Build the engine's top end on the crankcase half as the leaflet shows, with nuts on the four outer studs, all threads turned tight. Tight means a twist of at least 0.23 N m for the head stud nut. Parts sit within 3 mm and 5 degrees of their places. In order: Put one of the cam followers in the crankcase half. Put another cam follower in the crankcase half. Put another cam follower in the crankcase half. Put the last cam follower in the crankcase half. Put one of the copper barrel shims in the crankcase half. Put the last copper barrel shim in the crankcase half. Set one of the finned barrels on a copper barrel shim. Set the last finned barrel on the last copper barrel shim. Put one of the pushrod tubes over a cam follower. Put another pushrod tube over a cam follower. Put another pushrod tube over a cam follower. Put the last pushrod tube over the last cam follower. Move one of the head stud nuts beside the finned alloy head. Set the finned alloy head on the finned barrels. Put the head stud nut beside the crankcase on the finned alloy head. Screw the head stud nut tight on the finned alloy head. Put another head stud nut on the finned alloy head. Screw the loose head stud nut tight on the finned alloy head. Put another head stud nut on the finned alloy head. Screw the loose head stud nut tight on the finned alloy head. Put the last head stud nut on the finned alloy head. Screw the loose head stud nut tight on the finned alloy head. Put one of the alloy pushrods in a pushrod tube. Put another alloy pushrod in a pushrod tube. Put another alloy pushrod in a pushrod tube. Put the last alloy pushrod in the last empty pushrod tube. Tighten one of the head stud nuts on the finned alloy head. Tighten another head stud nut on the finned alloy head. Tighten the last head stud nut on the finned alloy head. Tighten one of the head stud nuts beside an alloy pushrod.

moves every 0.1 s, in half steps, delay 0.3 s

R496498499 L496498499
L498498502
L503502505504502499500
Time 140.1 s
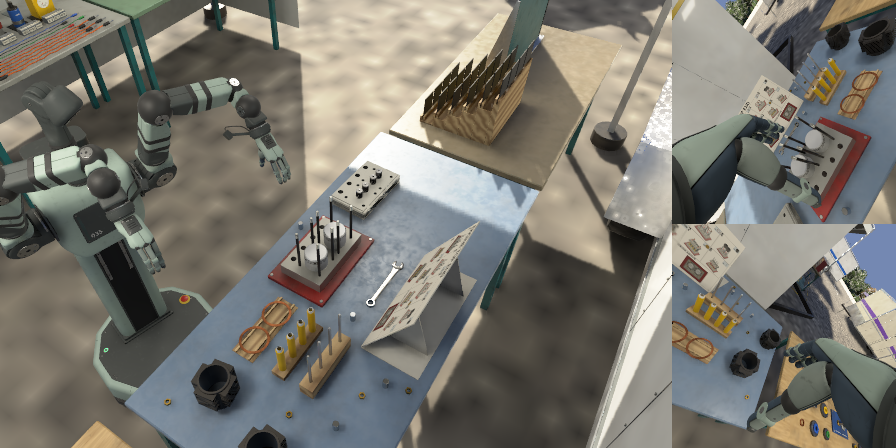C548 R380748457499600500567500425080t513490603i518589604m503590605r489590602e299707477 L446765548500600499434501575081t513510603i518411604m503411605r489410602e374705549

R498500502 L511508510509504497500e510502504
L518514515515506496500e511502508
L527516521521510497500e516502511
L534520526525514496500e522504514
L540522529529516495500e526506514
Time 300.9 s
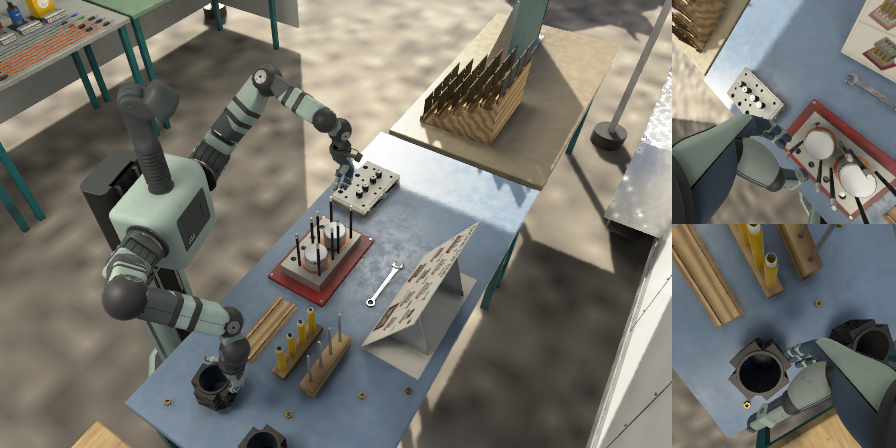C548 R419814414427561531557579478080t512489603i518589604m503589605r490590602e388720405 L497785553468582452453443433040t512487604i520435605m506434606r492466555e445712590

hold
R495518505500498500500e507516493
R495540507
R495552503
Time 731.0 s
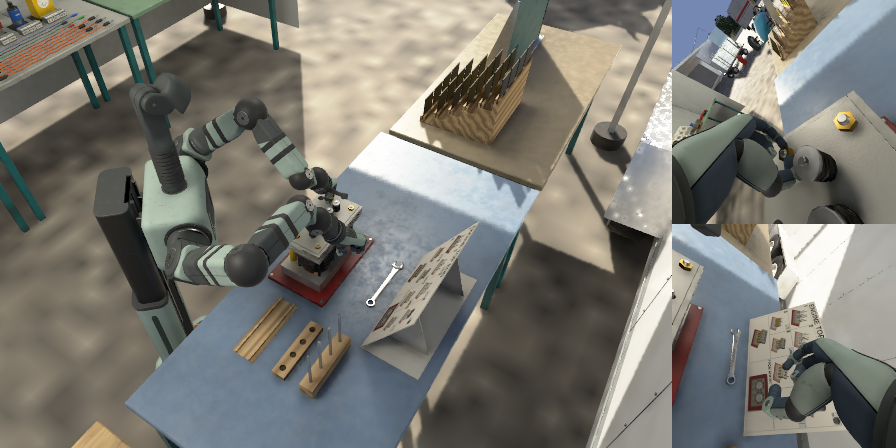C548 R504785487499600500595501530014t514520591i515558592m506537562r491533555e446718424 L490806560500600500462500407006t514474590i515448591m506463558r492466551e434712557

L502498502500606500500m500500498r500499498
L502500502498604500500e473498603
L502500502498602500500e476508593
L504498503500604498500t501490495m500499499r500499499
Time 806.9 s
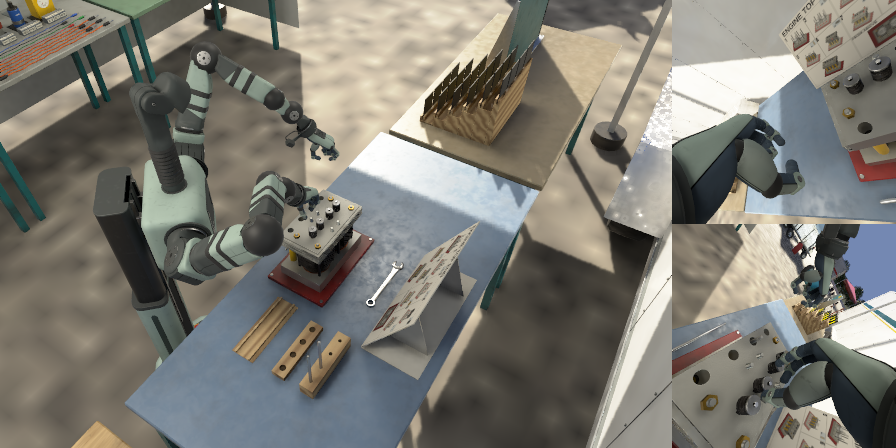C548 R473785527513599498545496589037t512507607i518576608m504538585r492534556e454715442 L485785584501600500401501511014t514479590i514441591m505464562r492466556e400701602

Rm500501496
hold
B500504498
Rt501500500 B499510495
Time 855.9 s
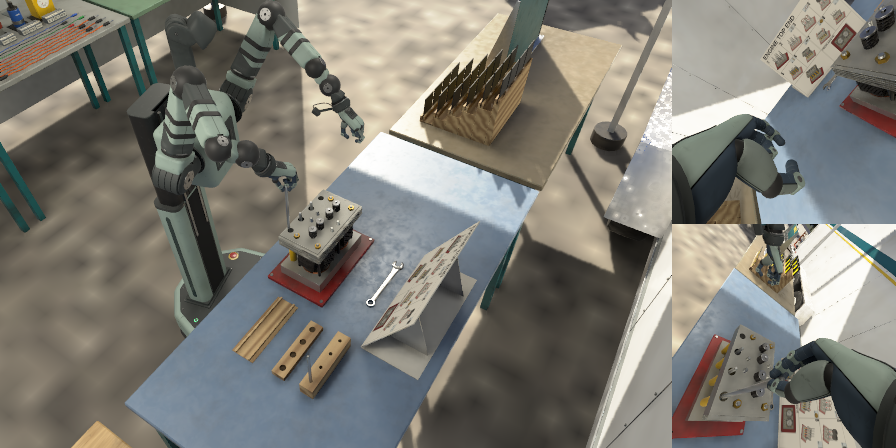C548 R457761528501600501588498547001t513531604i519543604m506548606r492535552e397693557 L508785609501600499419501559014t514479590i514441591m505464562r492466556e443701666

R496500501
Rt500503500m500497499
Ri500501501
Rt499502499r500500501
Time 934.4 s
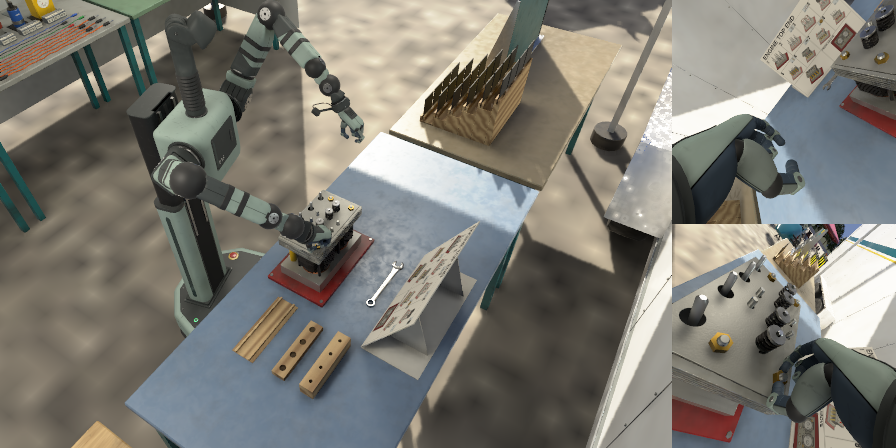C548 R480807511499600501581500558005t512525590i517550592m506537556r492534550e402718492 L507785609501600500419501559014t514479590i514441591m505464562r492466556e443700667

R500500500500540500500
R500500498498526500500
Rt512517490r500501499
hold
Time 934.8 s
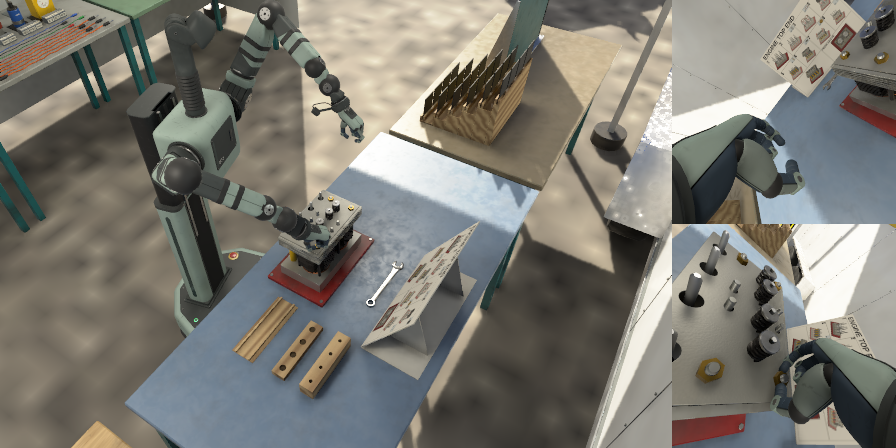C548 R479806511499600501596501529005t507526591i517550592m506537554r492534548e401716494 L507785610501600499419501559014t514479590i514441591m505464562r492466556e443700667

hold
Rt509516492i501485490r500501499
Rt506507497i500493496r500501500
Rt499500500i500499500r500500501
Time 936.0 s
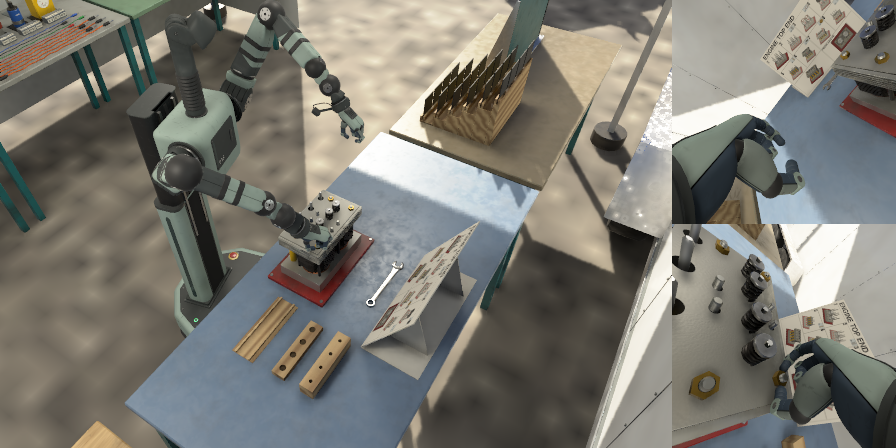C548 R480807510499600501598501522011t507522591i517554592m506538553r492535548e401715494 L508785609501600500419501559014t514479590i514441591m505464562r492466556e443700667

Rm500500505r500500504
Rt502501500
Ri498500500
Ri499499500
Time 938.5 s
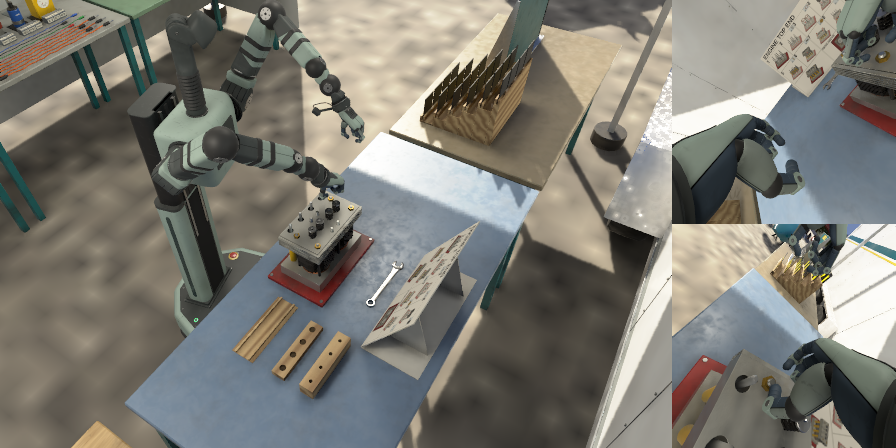C548 R490802561499600500577501564014t514520591i514558592m506537562r492534555e421713517 L508785610500600500419501559014t514479590i514441591m505464562r492466556e443700667

hold
hold
hold
R499500496
hold
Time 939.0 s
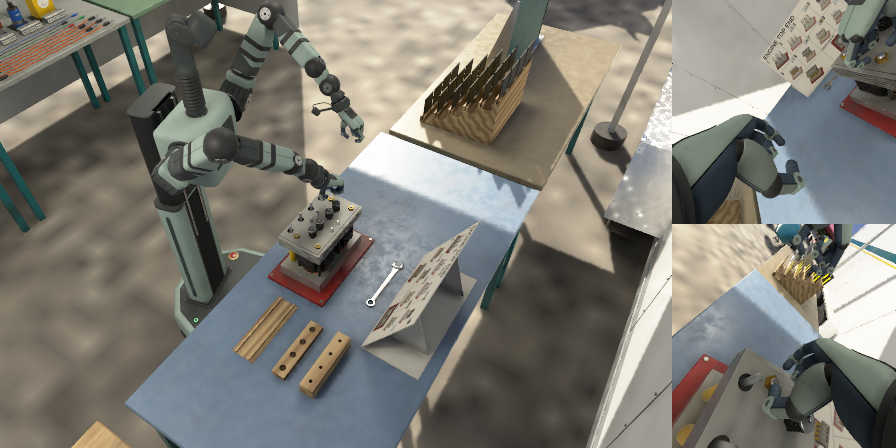C548 R489802561499600500577501564014t514520591i514558592m506537562r492534555e421713516 L508785610501600499419501559014t514479590i514441591m505464562r492466556e443700667

hold
R496508499500498500500
R494516499
R496518499500498500500
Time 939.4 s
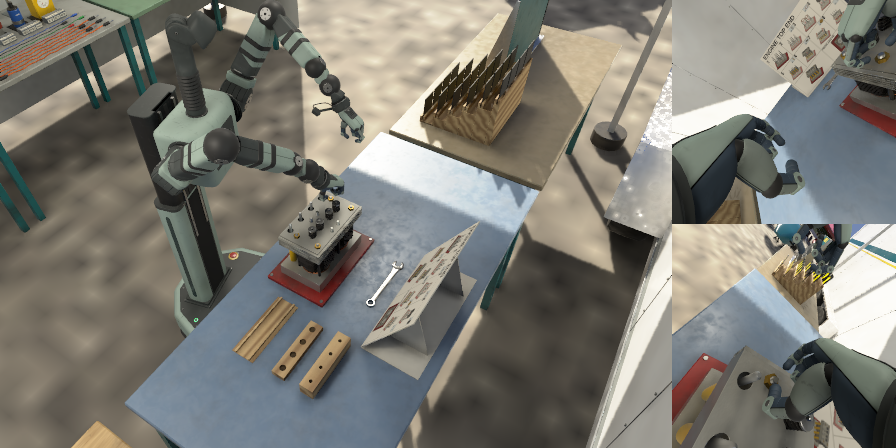C548 R490802560499600500577501564014t514520591i514558592m506537562r492534555e421713516 L508785610501600499419501559014t514479590i514441591m505464562r492466556e443700667

R496514499t500501500i500498500
R496508499t500505500i500495500
hold
Ri500495500
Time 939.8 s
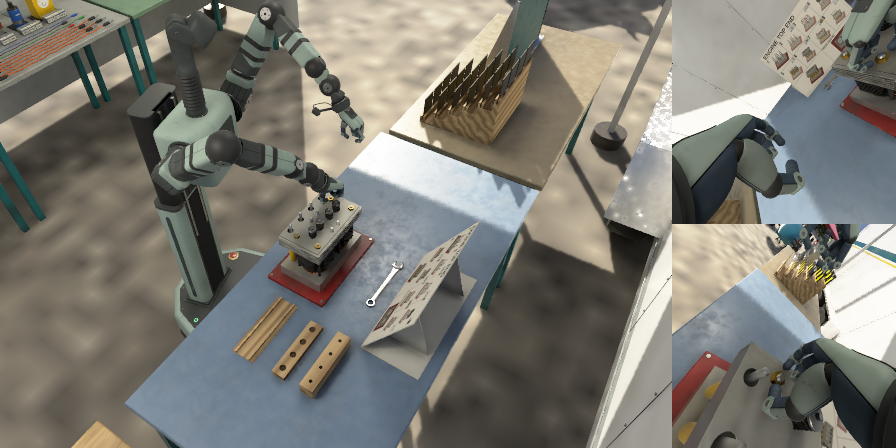C548 R489806560499600500576501565014t514520591i514558592m506537562r492534555e423715516 L508785610501600499419501559014t514479590i514441591m505464562r492466556e443700667

Ri500495500
Rt500502499i500495500
Rt500501498i500497498
Rt501508496i502492495m500500498r500500498
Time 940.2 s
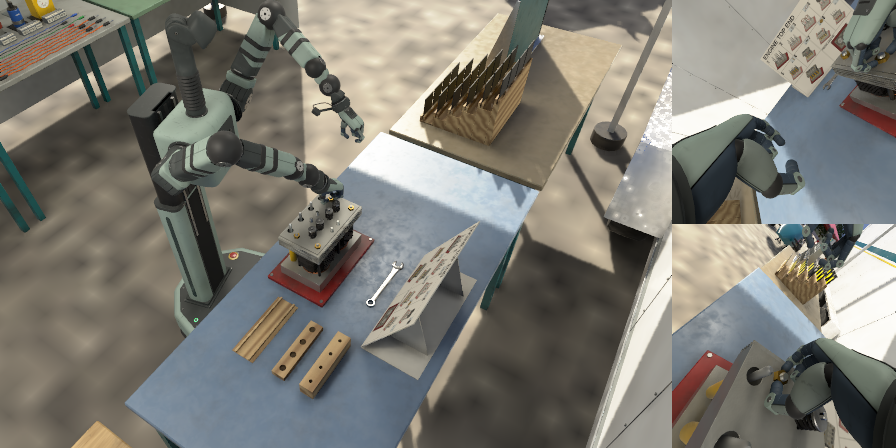C548 R489806560499600500576501565007t514525591i515552592m506537562r492534555e423715516 L508785610501600499419501559014t514479590i514441591m505464562r492466556e443700667

Rt502514493i503487491m500500497
Rt502515492i503486491r500500498
R498498500t502517492i503484491m500500497r500500498
Rr500500498
R498498500500502500500m500500497r500500498
R498500500500518500500t502517491r500500498
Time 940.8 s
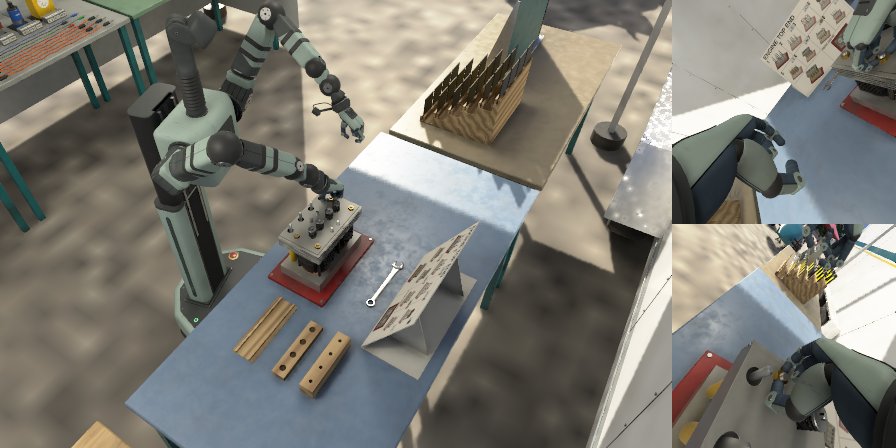C548 R489807560499600500576501565006t515526590i515551591m506537559r492534553e423715516 L508785610501600499419501559014t514479590i514441591m505464562r492466556e443700667

R498500500500534500500
R496500499500540500500i503484490m500500498r500500498
R496500499500542500500
R498500498500542500500
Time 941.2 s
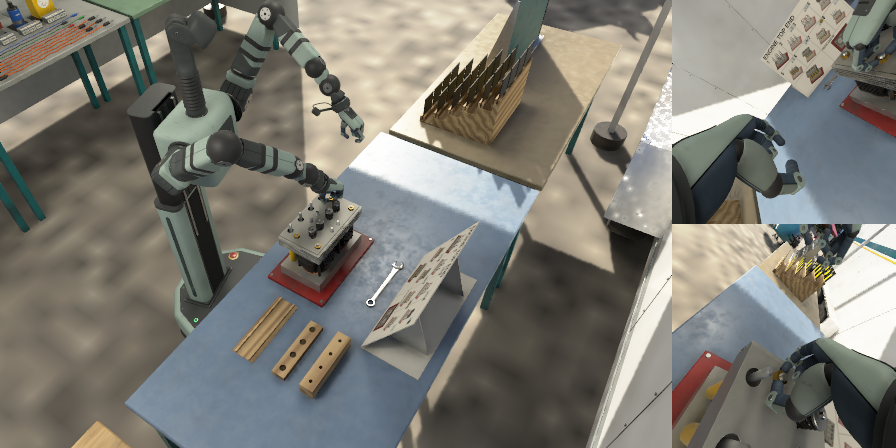C548 R489806560499600500582501557005t514526591i516551592m506537556r492534550e423714518 L508785610501600500419501559014t514479590i514441591m505464562r492466556e443700667

R498500498500542500500t506517491m500501498r500501498
R496500497500544500500e507494532
R499500496500540500500
R499500496500526500500
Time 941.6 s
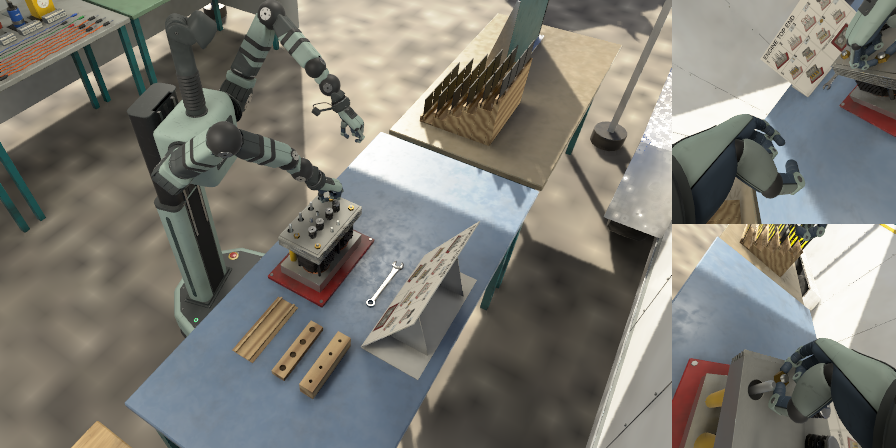C548 R489807560499600501596501529005t510526590i515551592m506537554r492534549e423711524 L508785610501600499419501559014t514479590i514441591m505464562r492466556e443700667

hold
R497500495t510517490r500501499
hold
Rt507514494i502487493r500501500
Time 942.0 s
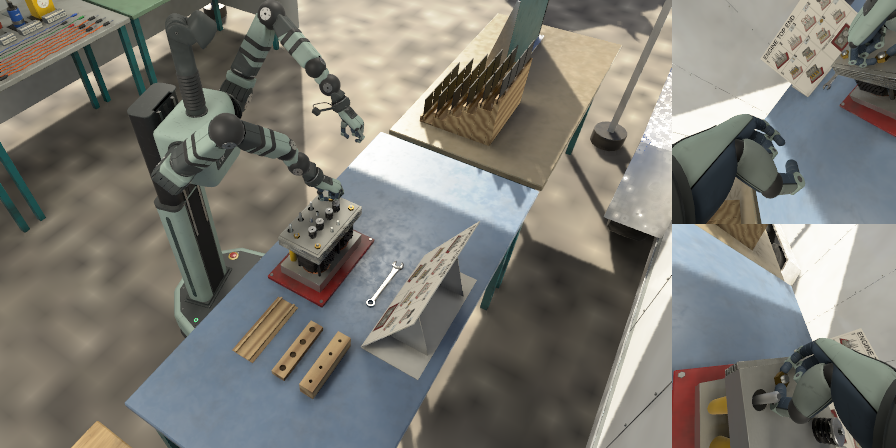C548 R489807560499600501600501506006t509525591i515551592m506538553r492535547e424710528 L508785610500600499419501559014t514479590i514441591m505464562r492466556e443700667

Rt502505498i501495498r500500501
Rt498500500i499500500r500499501
Rt497499500i497501500
Rt499498500i499501500
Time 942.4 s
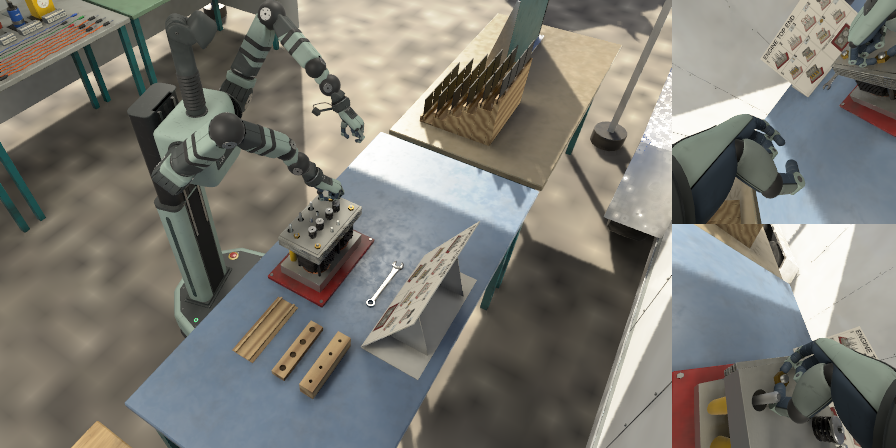C548 R489806560499600501600501506006t511525591i518550592m506538553r492536547e423710528 L508785610501600499419501559014t514479590i514441591m505464562r492466556e443700667

Ri500502500
Rt499496500i499504500
Rt501495500i499508500m500499503r500499502
Rt503497500i498508500m500499506r500499504
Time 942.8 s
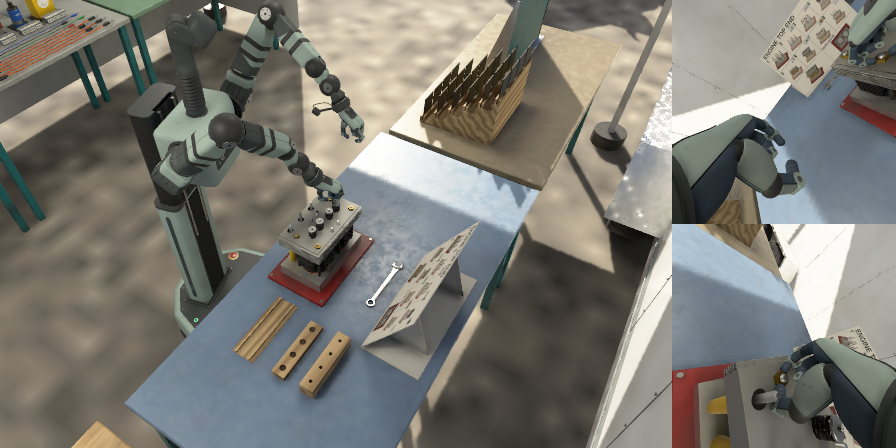C548 R489807560499600501600501506008t509524591i515552592m506538553r492535548e424710528 L508785610501600499419501559014t514479590i514441591m505464562r492466556e443700667

Rt505499500m500499506r500498505
Rt504501500i499504500m499500505r500499505
Rm499500504r500500504
hold
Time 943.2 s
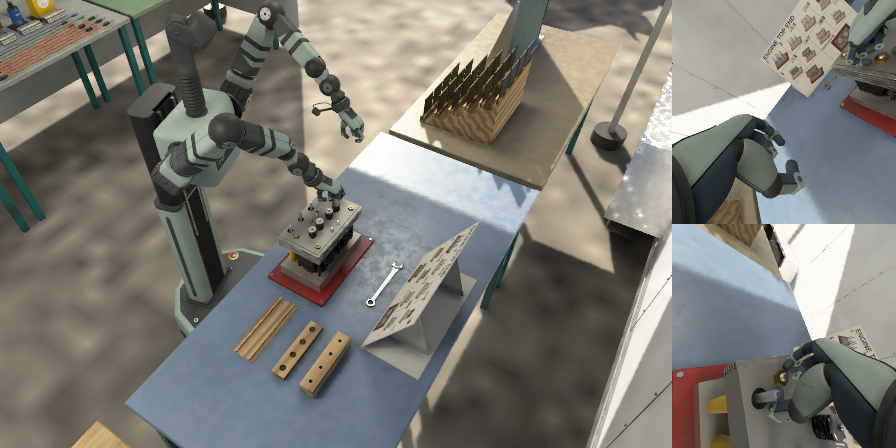C548 R489807560499600501600501506016t511520591i514560592m506536558r492534551e424710528 L508785610501600499419501559014t514479590i514441591m505464562r492466556e443700667

Ri499500500m500500502
Rt501500500i500499500r500500501
R498500500500494500500
R498500498498464500500i500498500
R499500496498432500500i500498500
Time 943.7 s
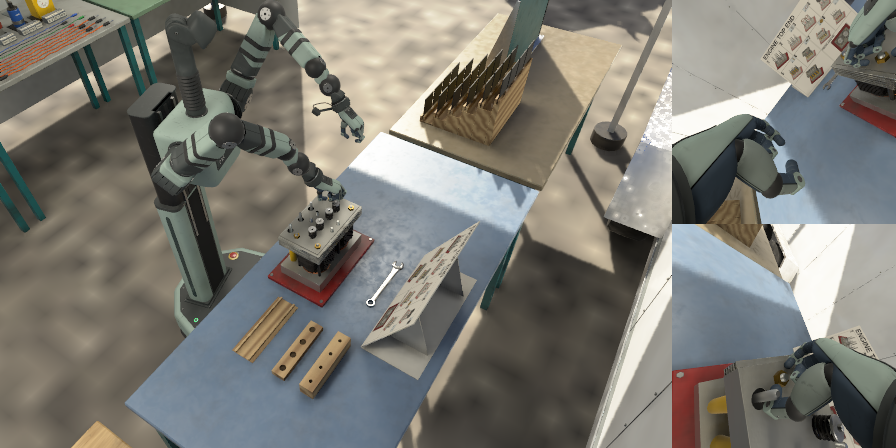C548 R489807560499600501600501506016t513521591i514561591m505536562r492534555e424710528 L508785610501600499419501559014t514479590i514441591m505464562r492466556e443700667

R499500496500416500500
R498500498500414500500i500499500
R498500500500414500500
R500500500500414500500
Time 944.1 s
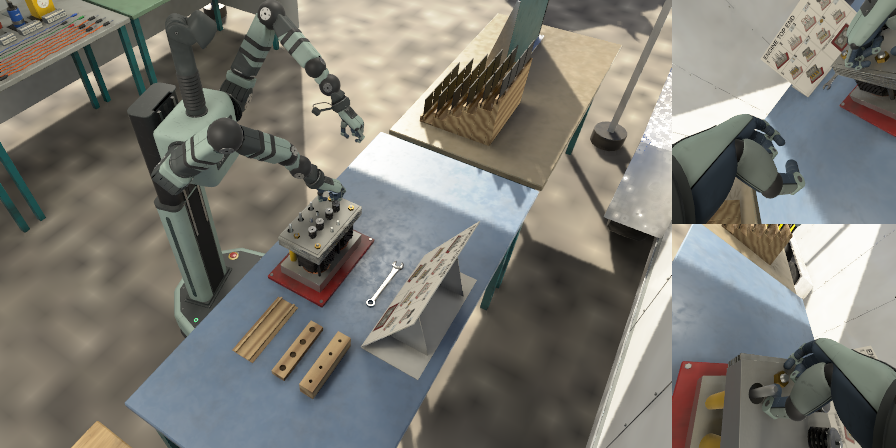C548 R489807560499600500592501540015t514520591i514559591m505536562r492534556e423713519 L508785610501600499419501559014t514479590i514441591m505464562r492466556e443700667

R500500500500416500500i500499501
R498498502500422500500t500501500
R496498499500452500500t500505500i500496501
R496500499500484500500i500495500
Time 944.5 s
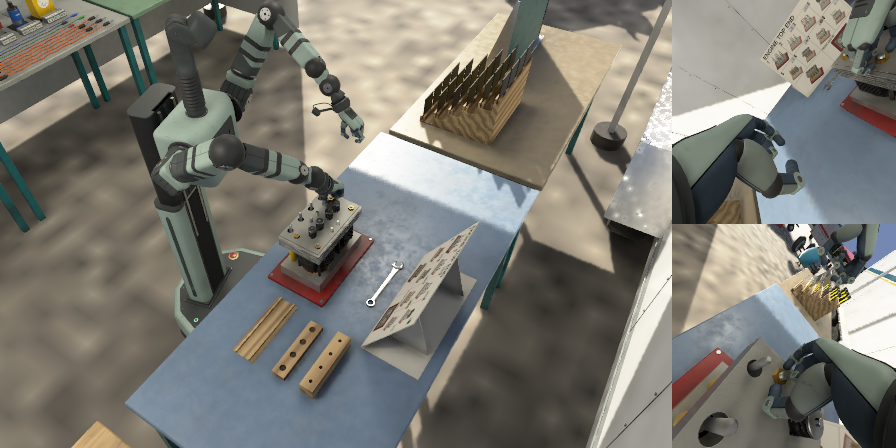C548 R490807560499600499548501588014t514521591i514558591m505536562r492534556e427720515 L508785610501600500419501559014t514479590i514441591m505464562r492466556e443700667

Ri500495500
Ri500495500
Rt500502499i500495500
Rt500500499i500497499
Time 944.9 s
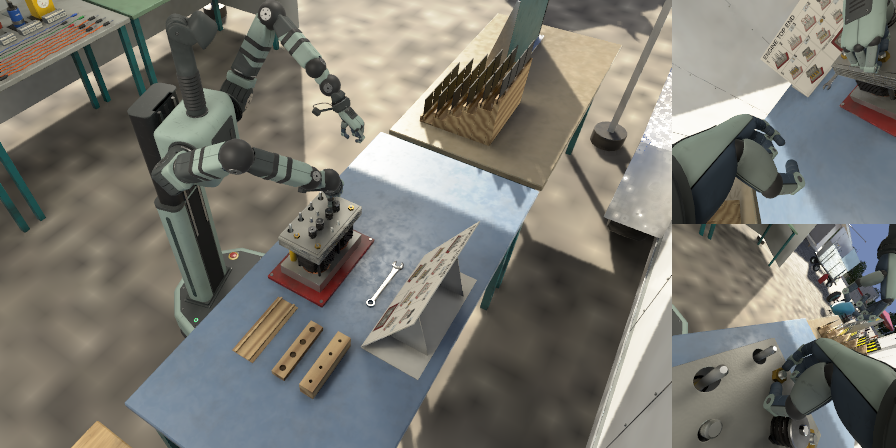C548 R490806560499600499520501598008t514524591i515554592m505536562r492534556e429722517 L508785610501600499419501559014t514479590i514441591m505464562r492466556e443700667

R498500498500500500500t501507496i502492495m500500498r500500498
Rt502513493i503487492m500500497
Rt502515492i503485491r500500497
Rt502516492i502483490m500500497
Rr500500498
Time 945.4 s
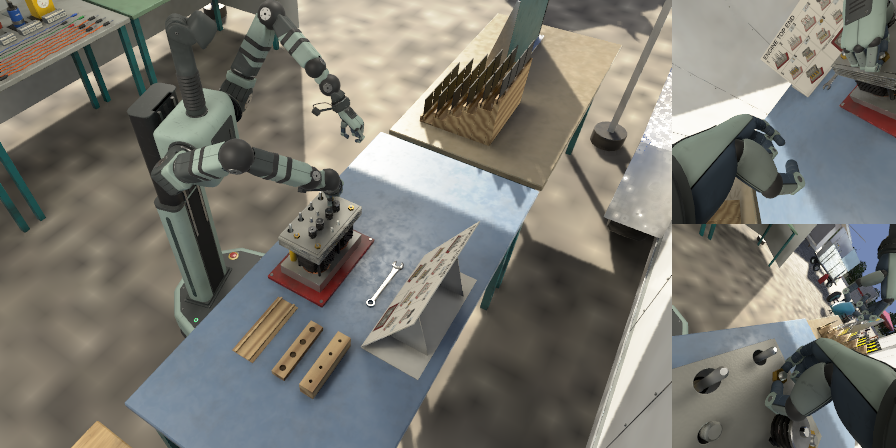C548 R490807560499600499520501598005t514526590i515552591m505536561r492534555e429722517 L508785610500600499419501559014t514479590i514441591m505464562r492466556e443700667

R496498497500502500500m500500497r500500498
R498500498500516500500r500500498
R498500498500532500500
R498500498500538500500m500500498r500500498
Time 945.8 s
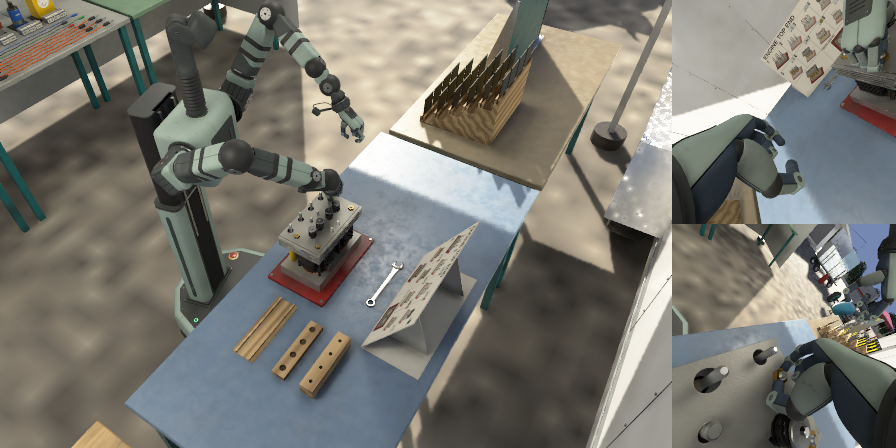C548 R490806560499600499520501598005t514526590i516551592m505536558r492534552e429722517 L508785610501600499419501559014t514479590i514441591m505464562r492466556e443700667

R498500498500538500500e488492488
R499500496500538500500
R501500496500538498500t507517491m500501498r500501498
R501500496500540500500
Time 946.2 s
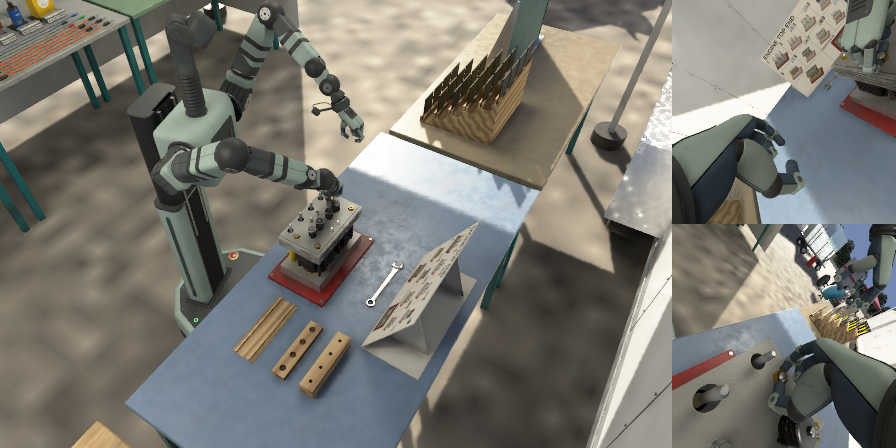C548 R489806560499600500541501591005t511526590i516551592m505536555r492534550e426720515 L507785610501600499419501559014t514479590i514441591m505464562r492466556e443700667

R501500496500538500500
R501500496498524500500t510517491r500501499
hold
hold
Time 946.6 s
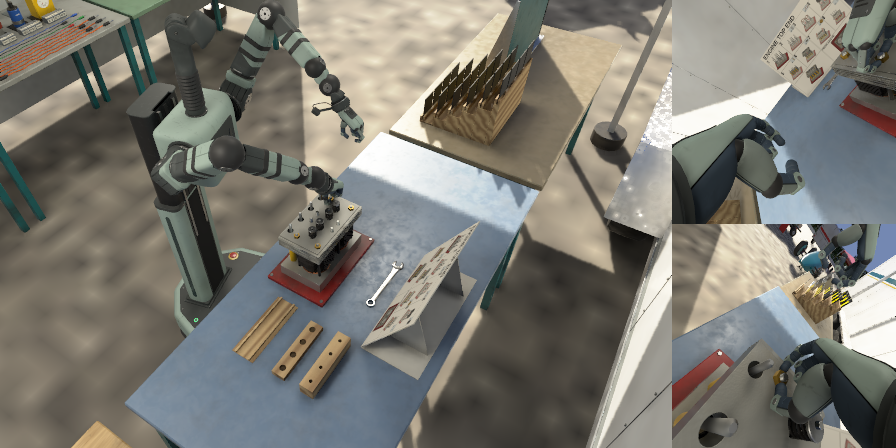C548 R489806560498600500565501576006t508526590i517552592m505537553r492535548e424717514 L508785610501600499419501559014t514479590i514441591m505464562r492466556e443700667

Rt508514494i501486492
Rt503505499i500495498
Rt499500500i500501500
Rt499499500
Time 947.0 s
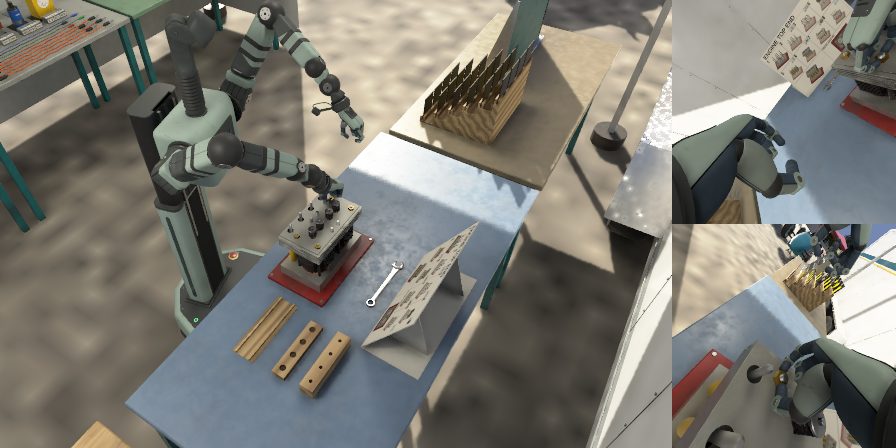C548 R489806560498600499569502572006t508526590i517551592m505537553r492536547e424716515 L508785610501600499419501559014t514479590i514441591m505464562r492466556e443700667

Rt499498500i500502500
hold
Rt500496500i500504500
Rt501495500i499507500m500499503r500499503
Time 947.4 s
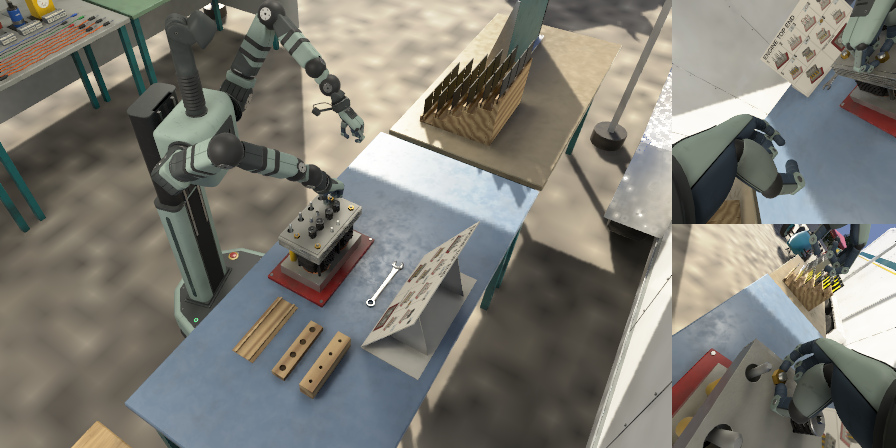C548 R490807560499600499570501571007t508525591i517553592m505537553r492536547e424716515 L508785610501600499419501559014t514479590i514441591m505464562r492466556e443700667

Rt504496500i498507500m500500505r500499504
Rt505498500i498506500m500500505r500500505
Ri498504500m500500505r500499505
Rt503500500i498502500m500500504r500499504
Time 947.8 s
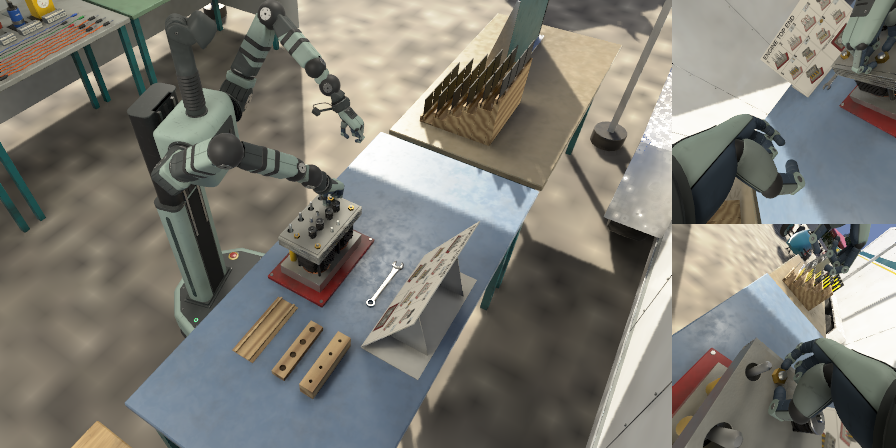C548 R489807560499600499570502571014t509521590i516558591m505537556r492535549e424716515 L508785610501600500419501559014t514479590i514441591m505464562r492466556e443700667

Ri498501500m500500503r500499503
Ri498499500m500500502
hold
hold
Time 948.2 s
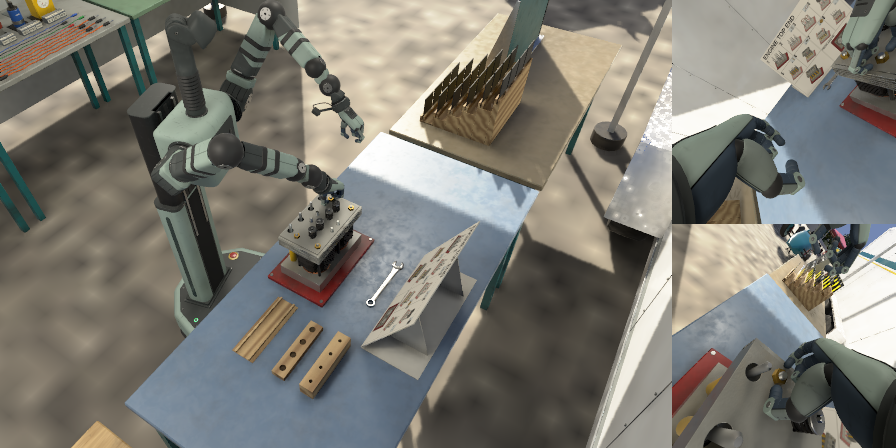C548 R489807560499600499570501571016t514520591i514561591m505537561r492534555e424716515 L508785610501600499419501559014t514479590i514441591m505464562r492466556e443700667

Ri498498501
Ri499498501
R496500501
Ri499498500
R496502499
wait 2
R496502499502468500500
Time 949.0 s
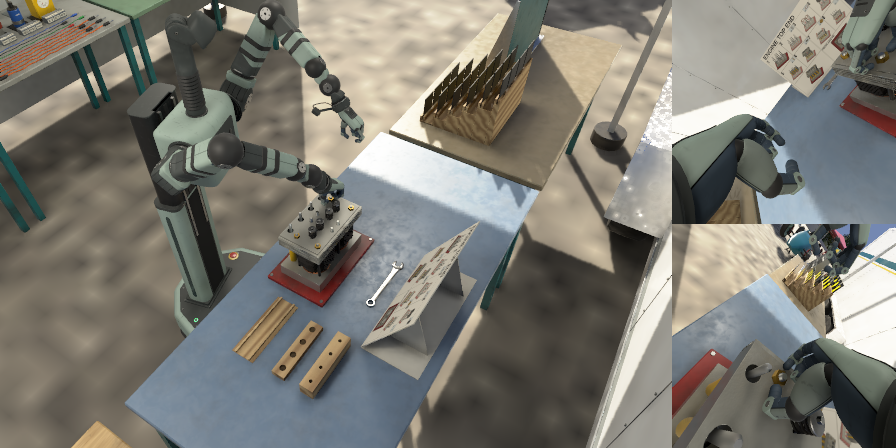C548 R489806560499600499570501571015t514520591i514558592m505537562r492534555e424716515 L508785610501600499419501559014t514479590i514441591m505464562r492466556e443700667

R494502499502438500500
R496502499502428500500
R498502500500432500500t500501500i499498500
R498500500500456500500t501504500i501495500
R496500499t501504500
